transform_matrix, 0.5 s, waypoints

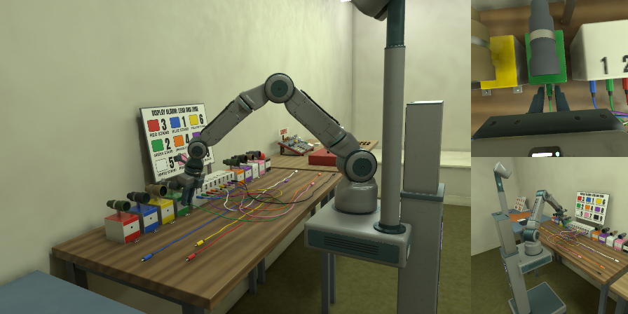R 617 281 57, 33 1 -94, 5 -100 0, 20. Base. Camera -228 1176 440, 55 -81 -18, -83 -55 -5
matrix: 0.941 0.045 0.335 0.617 0.043 -0.999 0.013 0.281 0.335 0.002 -0.942 0.057; gripper: 0.020
base: 0.000 0.000 0.000

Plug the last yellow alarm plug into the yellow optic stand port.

matrix: 0.884 0.344 0.317 0.563 0.324 -0.939 0.114 0.304 0.337 0.002 -0.941 0.118
